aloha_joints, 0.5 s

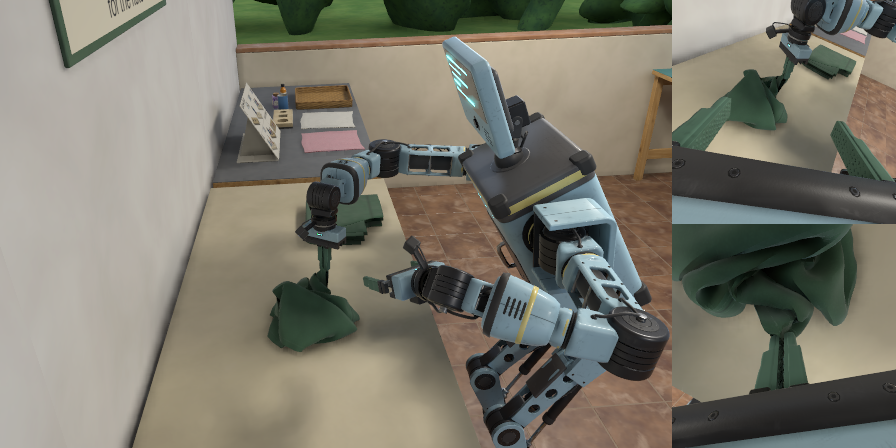R joints 122 13 -93 72 93 -87 0, 593 -49 915, 3 3 -100, 85 -53 0, 3. L joints 113 92 -74 120 145 -46 -54, 451 290 1091, 40 -85 -35, -90 -43 1, 110. Torso joints 379. Base. Camera 598 1358 1764, -3 -89 -46, -100 5 -3
[1.978, 1.607, -1.297, 2.102, 2.539, -0.795, -0.939, 1.00, 2.136, 0.235, -1.622, 1.251, 1.631, -1.512, 0.003, 0.03, 0.379, 0.000, 0.000, 0.000]

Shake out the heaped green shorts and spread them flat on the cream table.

[1.977, 1.607, -1.297, 2.102, 2.538, -0.794, -0.938, 1.00, 2.251, 0.306, -1.534, 1.337, 1.705, -1.539, 0.032, 0.01, 0.379, 0.000, 0.000, 0.000]
